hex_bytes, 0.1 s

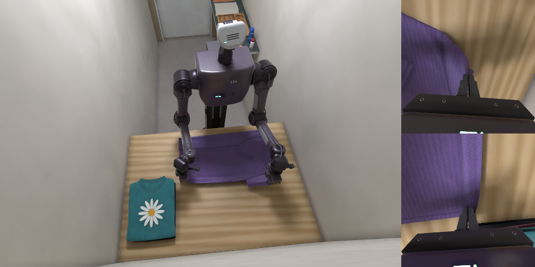R -138 1245 386, 1 100 -7, 9 -7 -99, 2. L 370 1182 349, 1 99 -13, 9 -13 -99, 2. Base. Camera 2075, -3 87 50, 100 3 0

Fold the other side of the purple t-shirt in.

8027D97D27E9801801FFF7F877F7827C4804804FFF800800800
